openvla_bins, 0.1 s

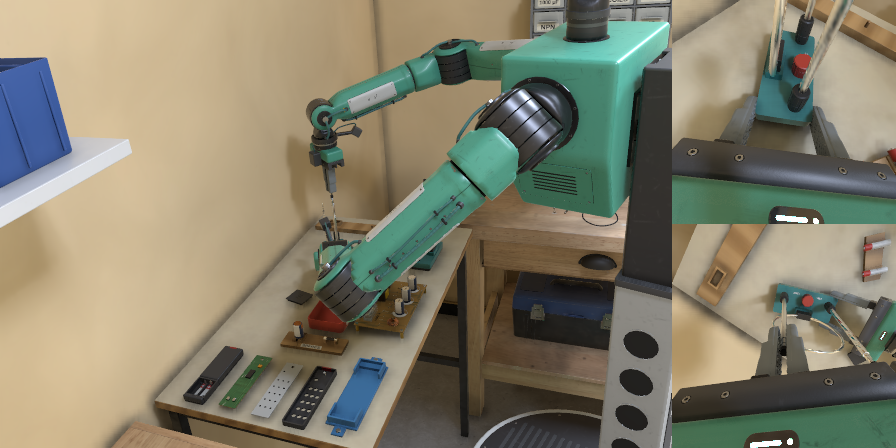R -14 -101 1736, 12 88 46, 45 37 -81, 7. L 1 103 1722, 1 13 99, 99 -13 1, 58. Base. Camera 887, -11 -89 -45

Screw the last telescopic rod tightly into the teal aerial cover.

128 128 128 124 89 108 50 128 128 128 128 128 128 121 128 128 128
